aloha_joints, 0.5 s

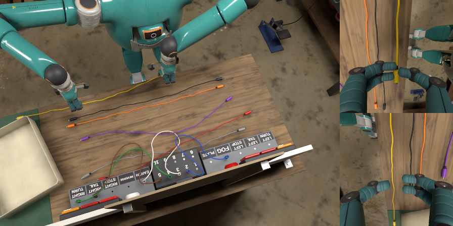R joints 106 113 -85 129 -77 81 -142, 346 -386 81, -3 -1 -100, 100 1 -3, 22, tips 0 -20 129, 12 19 131, -12 19 130. L joints 146 45 -109 120 -58 58 -95, 344 13 97, -8 -3 -100, -100 3 8, 4, tips 0 12 129, 12 -8 130, -12 -11 130. Torso joints 419. Base. Camera 879 -145 1110, -33 11 -94, 29 96 1
[2.542, 0.789, -1.895, 2.089, -1.008, 1.005, -1.660, 0.03, 0.000, 0.012, 0.129, 0.012, -0.008, 0.130, -0.012, -0.011, 0.130, 1.842, 1.969, -1.491, 2.259, -1.343, 1.408, -2.474, 0.18, 0.000, -0.020, 0.129, 0.012, 0.019, 0.131, -0.012, 0.019, 0.130, 0.419, 0.000, 0.000, 0.000]

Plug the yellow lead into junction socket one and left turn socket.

[2.543, 1.215, -2.023, 2.245, -1.072, 1.122, -1.912, 0.00, 0.000, -0.007, 0.115, 0.012, 0.006, 0.120, -0.012, 0.007, 0.120, 1.816, 1.916, -1.513, 2.282, -1.378, 1.361, -2.403, 0.17, 0.000, -0.020, 0.129, 0.012, 0.018, 0.130, -0.012, 0.019, 0.130, 0.420, 0.000, 0.000, 0.000]
